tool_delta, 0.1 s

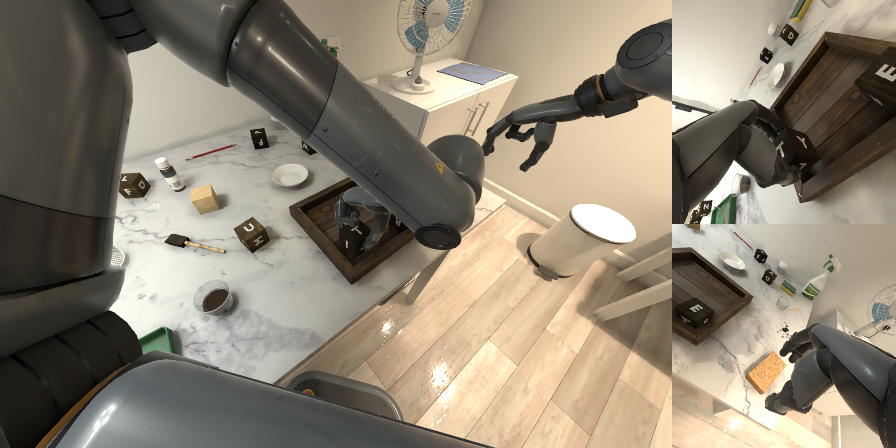R 380 282 437, 0 100 -1, -60 1 80, 64, tips 17 7 124, 27 87 125, 6 87 125, -13 40 67. L 40 358 282, -23 96 -18, 62 0 -79, 47, tips 17 -13 124, 26 -76 125, 6 -76 124, -13 -42 57. Base. Head 13 50. Camera 441, 0 76 65, 100 0 0

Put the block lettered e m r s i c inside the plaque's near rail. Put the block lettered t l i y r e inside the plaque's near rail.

R500500500500500500499t500500500i500500500m500500500r500500500 L505503522500500500485t500493500i500504500m500504499r500500501 B500500500
